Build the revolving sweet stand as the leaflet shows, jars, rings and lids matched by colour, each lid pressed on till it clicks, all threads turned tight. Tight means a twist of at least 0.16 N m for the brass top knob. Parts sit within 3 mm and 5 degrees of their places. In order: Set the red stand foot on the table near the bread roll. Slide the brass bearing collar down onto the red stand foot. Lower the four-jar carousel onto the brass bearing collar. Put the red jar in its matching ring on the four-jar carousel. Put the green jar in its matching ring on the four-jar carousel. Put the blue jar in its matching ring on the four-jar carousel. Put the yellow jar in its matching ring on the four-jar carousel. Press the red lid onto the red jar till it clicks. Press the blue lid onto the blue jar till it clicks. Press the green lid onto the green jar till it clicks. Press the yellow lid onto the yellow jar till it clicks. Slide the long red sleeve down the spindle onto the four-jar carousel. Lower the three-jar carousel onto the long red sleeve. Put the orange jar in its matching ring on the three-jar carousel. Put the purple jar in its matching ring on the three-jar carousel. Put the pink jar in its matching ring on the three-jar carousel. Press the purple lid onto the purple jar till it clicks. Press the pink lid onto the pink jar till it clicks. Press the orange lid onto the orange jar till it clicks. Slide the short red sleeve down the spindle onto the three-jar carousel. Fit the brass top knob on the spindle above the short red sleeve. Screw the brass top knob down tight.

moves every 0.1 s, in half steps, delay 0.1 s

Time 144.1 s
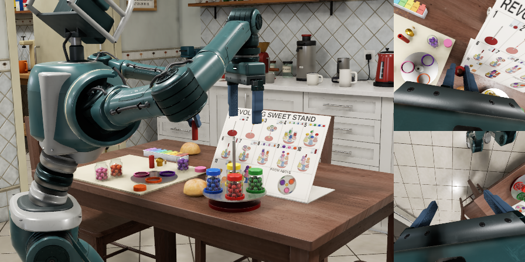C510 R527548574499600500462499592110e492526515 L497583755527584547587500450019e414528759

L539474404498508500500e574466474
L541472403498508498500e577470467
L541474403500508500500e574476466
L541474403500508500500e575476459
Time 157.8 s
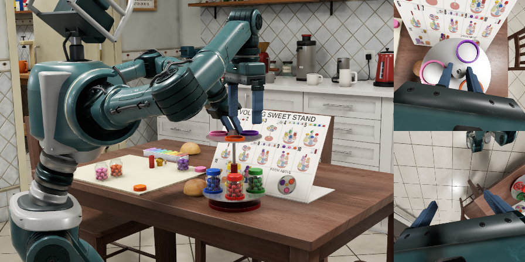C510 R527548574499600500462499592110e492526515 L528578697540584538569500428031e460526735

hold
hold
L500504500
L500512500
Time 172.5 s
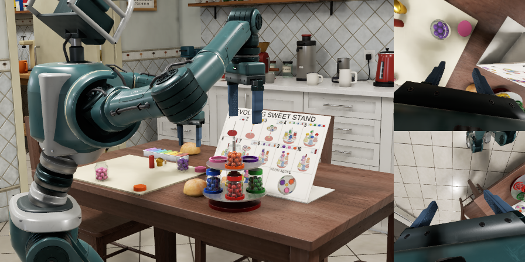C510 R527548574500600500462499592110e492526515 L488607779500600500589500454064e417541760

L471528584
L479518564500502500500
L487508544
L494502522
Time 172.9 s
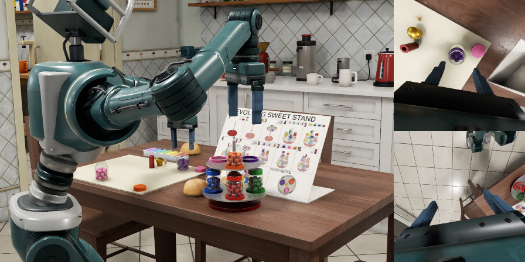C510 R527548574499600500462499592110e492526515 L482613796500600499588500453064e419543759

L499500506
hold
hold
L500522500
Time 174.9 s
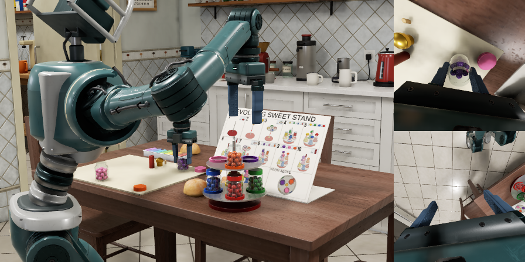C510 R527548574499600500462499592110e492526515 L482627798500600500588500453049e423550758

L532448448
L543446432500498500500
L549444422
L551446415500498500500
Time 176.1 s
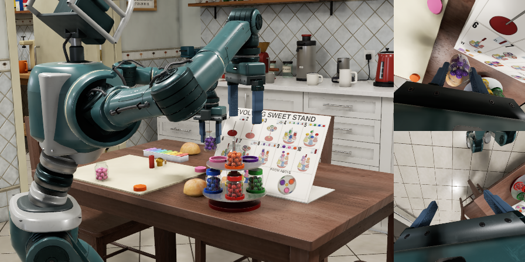C510 R527548574499600500462499592110e492526515 L510598751500600500590500456049e436536754

L554476407e558486465
L554478407500498500500e561482458
L554480409
L554484407500498498500
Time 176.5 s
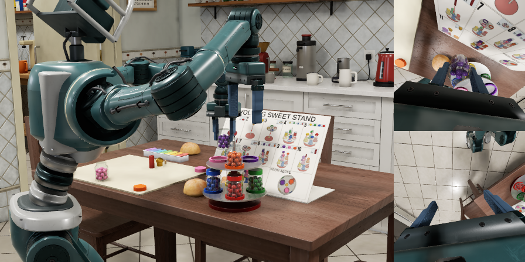C510 R527548574499600500462500592110e492525515 L522592732500600500590500457049e449533746

L554486407
L552488411500498500500
L548492418500498500500e556494437
L538494437e542492448
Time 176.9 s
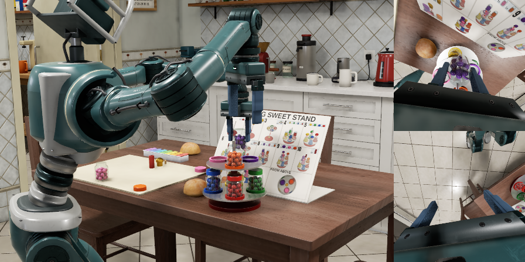C510 R527548574499600500462499592110e492526515 L533589712500600500591500459049e462532734

L524496458
L510498481
L503500493
L500500500
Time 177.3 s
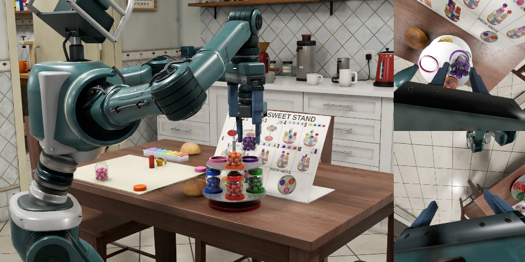C510 R527548574499600500462499592110e492525515 L539588702500600500591500459049e468531726

hold
L500502500
L500514500
L498524498
L497526497
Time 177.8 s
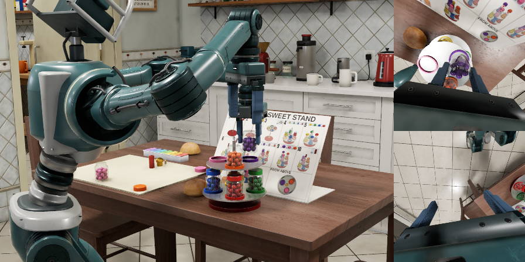C510 R527548574499600500462499592110e492525515 L539589702500600500591500459049e469532726

L500522498
L500520500
L500518500
L500510500
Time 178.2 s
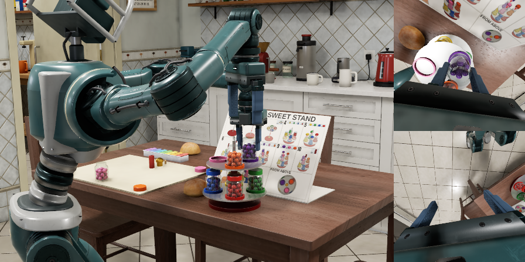C510 R527548574499600500462499592110e492525515 L539595702500600500591500459049e469535726

hold
hold
L500502500
L500502500500500500515
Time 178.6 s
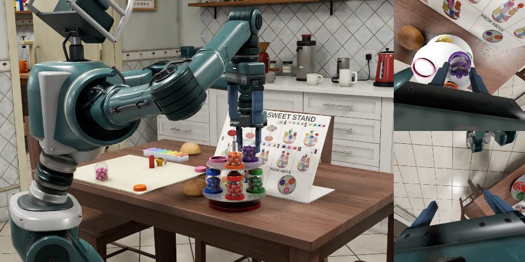C510 R527548574499600500462499592110e492525515 L539596702500600500591500459049e469535726

hold
hold
hold
L500490500
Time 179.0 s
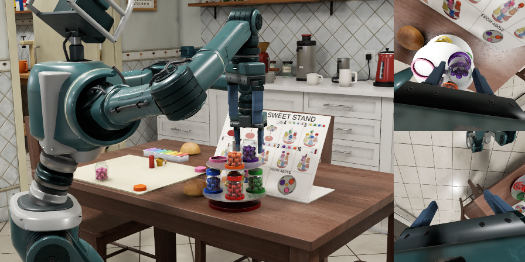C510 R527548574499600500462499592110e492525515 L539596702500600500591500459064e469536726

L500470500
L495450503
L483436508e486460513
L467436517500498500500e470460531
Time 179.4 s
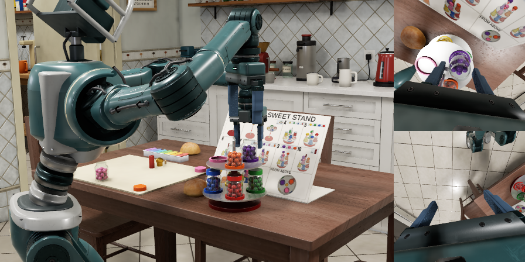C510 R527548574499600500462499592110e492525515 L539590702500600500591500459064e468533727

L447448528500496500500
L428468538500494500500
L416486547500492502500
L409500550498492502500
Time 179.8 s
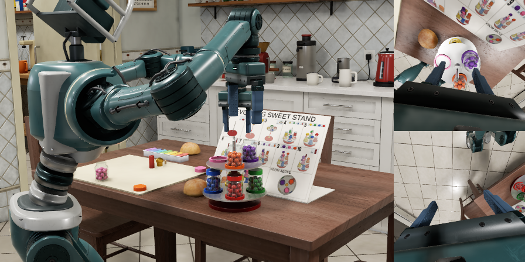C510 R527548574499600500462499592110e492525515 L528579707501600500592499461064e459527737

L404510549498494500500e412502566
L404518549500494500500
L406522549500492502500
L406526549498492502500
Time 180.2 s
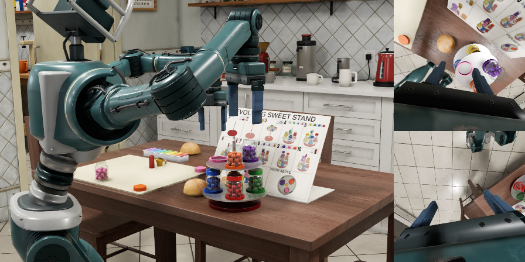C510 R527548574499600500462499592110e492525515 L508581718501600500594499466064e441527751

L408526548498494502500
L406528549500494502500
L406530549500494502500
L408530548500492500500
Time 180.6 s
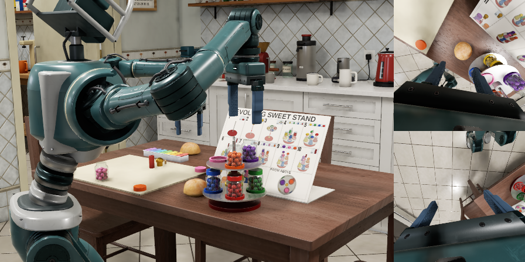C510 R527548574499600500462499592110e492525515 L488586728500600500596500471064e420532759

L410530548500492500500
L410532548500494502500
L410532548500494502500
L408532546500492502500
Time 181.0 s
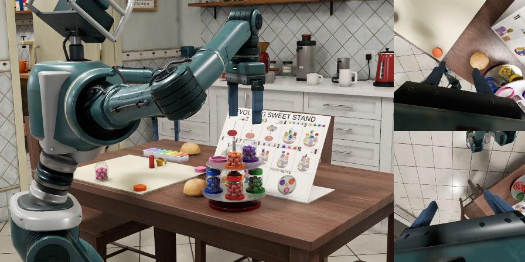C510 R527548574499600500462499592110e492525515 L468593738500600500597500476064e397537760

L408532546500492500500
L408532548500494500500
L408532548500494502500e405522457
L410530548502494502500e410522452
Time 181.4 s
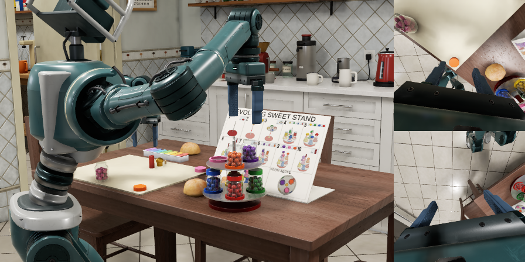C510 R527548574499600500462499592110e492525515 L448600748500600500598499482064e374541754

L410530546500492500500e417522446
L408530546500492500500
L408532546500494502500
L410530546500494502500
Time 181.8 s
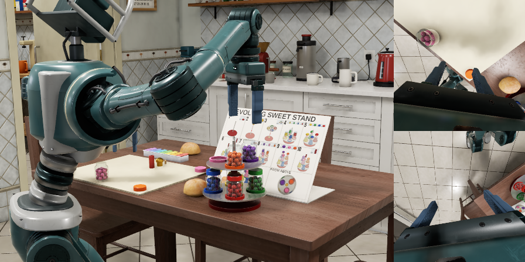C510 R527548574499600500462499592110e492525515 L429607757501600499599499487064e355546743

L415526543502494500500
L428520534e462504457
L448514524e478504472
L470508515e488506484
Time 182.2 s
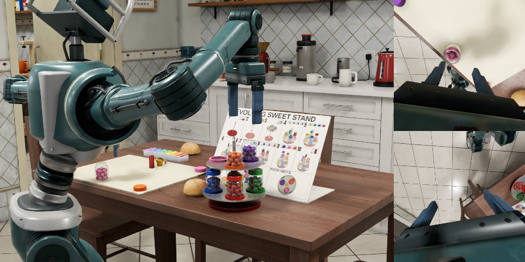C510 R527548574499600500462499592110e492525515 L410612766500600500600499490064e345546732

Le497502495
L498500502
hold
hold
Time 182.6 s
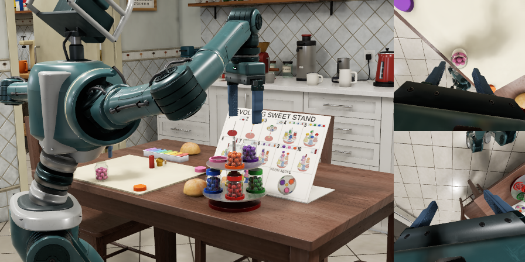C510 R527548574499600500462499592110e492525515 L407613768500600500600500490064e343546730

hold
L500520500
L500542502
L498556502
L498556500e511504512
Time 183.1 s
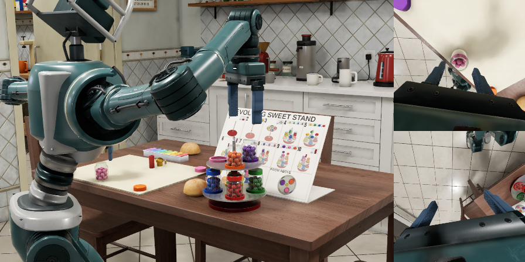C510 R527548574499600500462499592110e492525515 L407618768500600500600500490064e344546731

L500546500e508508509
L500532500e508508507
L500516500500500500500
hold
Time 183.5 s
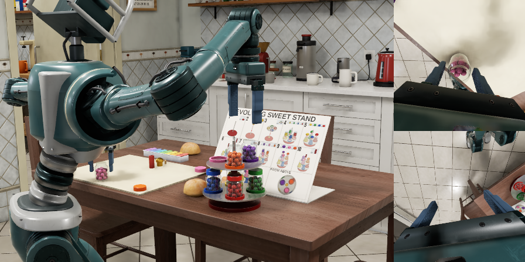C510 R527548574499600500462499592110e492525515 L407628768500600500600500491064e346547733

hold
L500500500500500500475
hold
hold
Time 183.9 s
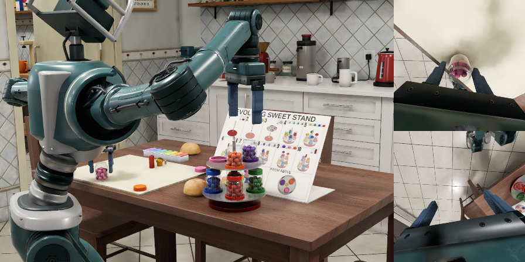C510 R527548574499600500462499592110e492525515 L406628768500600500600500491057e346547733

hold
hold
hold
L500496500
L503482497
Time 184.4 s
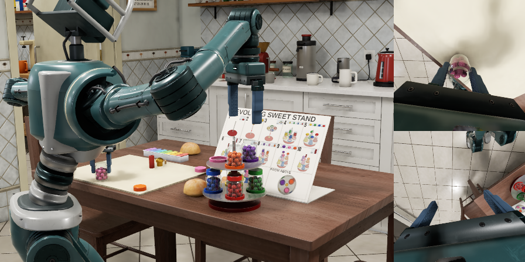C510 R527548574499600500462499592110e492525515 L406628768500600500600500491048e346547733

L510466492
L528450480500498500500
L550442467500496500500e513502514
L568442455500496500500e526502527
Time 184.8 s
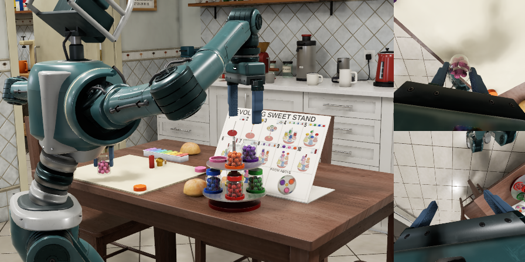C510 R527548574499600500462499592110e492525515 L411620765500600500600500491048e345546733

L579446448500496500500e535500538
L584452445498494500500e549496549
L586458445498494500500e561494554
L590462444
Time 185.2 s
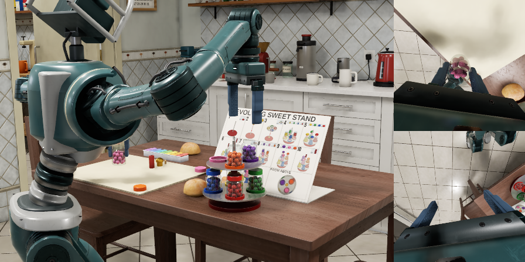C510 R527548574499600500462499592110e492525515 L428609754500600500600500495048e353546741

L590466442500496498500
L590468442500494498500
L590470444498494498500
L592474443498494500500
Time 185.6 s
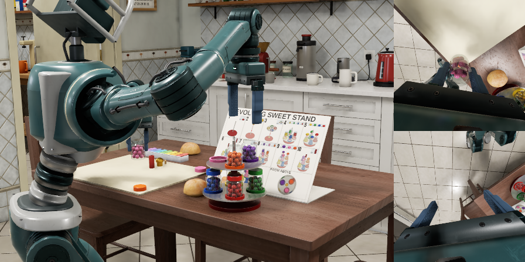C510 R527548574500600500462500592110e492525515 L447602742500600500600500498048e370543753

L592476443500494500500
L594476441500494500500e621466521
L592478441e617466512
L593478445500496498500e615470500
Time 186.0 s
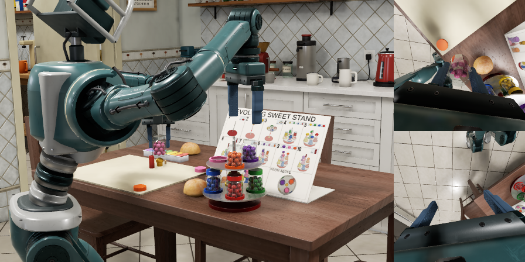C510 R527548574499600500462500592110e492525515 L467597730499600500600501503048e396537760

L594480443500494498500
L594480443500494498500
L594482443500494500500
L592484443500496500500
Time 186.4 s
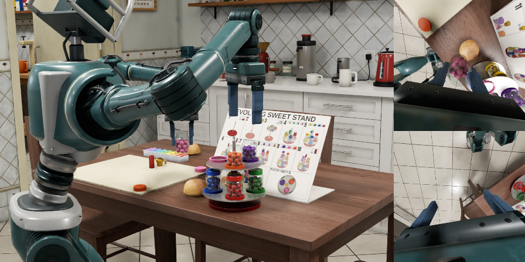C510 R527548574499600500462500592110e492525515 L487592718500600500600500507048e421531758

L592484443500496498500e599484456
L589486448500496498500e590486452
L582488452e578492453
L561492462e557494461
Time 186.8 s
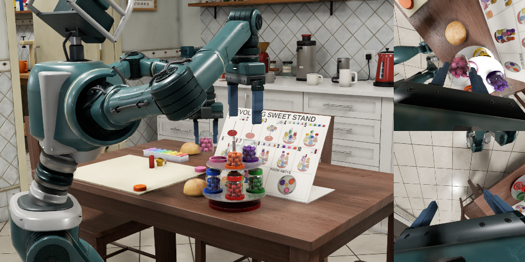C510 R527548574499600500462500592110e492525515 L507589707499600500600501510048e443528749

L542494477
L520498490
hold
hold
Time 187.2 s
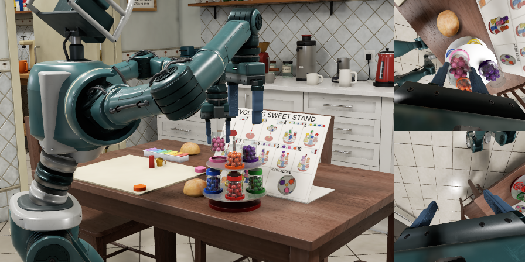C510 R527548574499600500462499592110e492525515 L515588702500600500600500510048e452528743

hold
hold
L500512502
L500524502
L500526502
